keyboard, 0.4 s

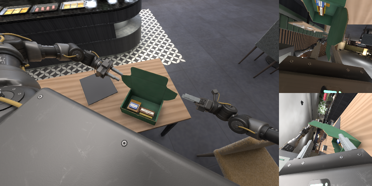R 259 528 306, -89 1 45, 24 85 47, 85. L -123 506 432, 86 36 -37, 39 0 92, 33. Base. Head 26 58. Camera 748, 0 85 53, 100 0 0

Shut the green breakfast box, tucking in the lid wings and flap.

R> a7 r1 w1 i2 q2 l1 L> d31 r41 w18 k6 l14 x3
